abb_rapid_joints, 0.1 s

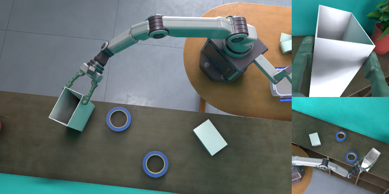R joints 33 71 66 116 55 39, 645 -235 196, 95 25 -16, 26 -97 0, 82. Camera 570 107 1200, -13 -16 -98, -78 63 0
MoveAbsJ [33.5,70.5,65.7,116.3,55.3,38.9], vmax, fine, tool0;
g_MoveTo 81.7;

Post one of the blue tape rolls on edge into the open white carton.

MoveAbsJ [31.9,67.3,74.2,128.0,53.3,29.8], vmax, fine, tool0;
g_MoveTo 78.0;
